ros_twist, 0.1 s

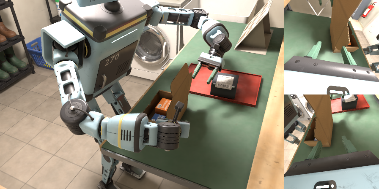R 539 -166 973, -36 78 -51, 91 42 0, 65. L 472 149 976, -1 -87 -50, -100 0 1, 66. Base. Camera 942 -813 1662, -53 61 -59, 78 63 -5

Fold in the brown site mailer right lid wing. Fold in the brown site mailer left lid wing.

right_twist: {linear: {x: -0.029, y: -0.001, z: 0.000}, angular: {x: 0.00, y: 0.00, z: 0.00}}
right_gripper: {position: 0.065}
left_twist: {linear: {x: -0.025, y: -0.001, z: 0.000}, angular: {x: 0.00, y: 0.00, z: 0.00}}
left_gripper: {position: 0.065}
cmd_vel: {linear: {x: 0.000, y: 0.000}, angular: {z: 0.00}}
